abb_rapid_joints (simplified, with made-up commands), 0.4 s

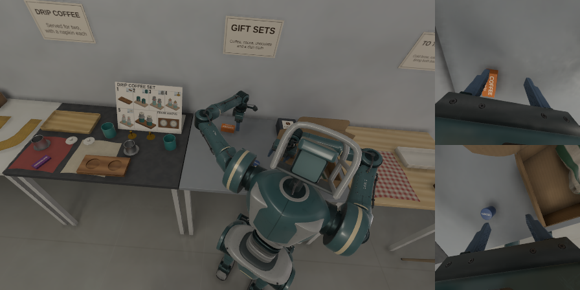R joints 102 0 -93 97 -84 76 -99, 354 129 150, 7 18 -98, 28 -95 -15, 76. L joints 100 65 -102 81 96 -86 -57, 493 437 111, 1 -4 -100, -95 -32 0, 75. Torso joints 337. Base. Camera -460 39 1058, 58 33 -75, 55 -84 5
T_ROB_R: MoveAbsJ [102.0,-0.2,-93.3,97.1,-83.9,75.5,-98.6], v10, fine, tool0;
T_ROB_R: g_MoveTo 75.5;
T_ROB_L: MoveAbsJ [99.5,65.4,-102.2,80.8,96.4,-86.0,-56.5], v10, fine, tool0;
T_ROB_L: g_MoveTo 74.7;
Set_torso [336.9];
Set_base [0.0,0.0,0.0];

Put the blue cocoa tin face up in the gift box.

T_ROB_R: MoveAbsJ [99.0,-9.1,-95.5,91.3,-88.2,73.4,-119.5], v150, fine, tool0;
T_ROB_L: MoveAbsJ [97.0,62.3,-104.9,63.0,97.1,-83.4,-68.2], v300, fine, tool0;
Set_torso [335.5];
Set_base [0.0,-0.1,0.0];
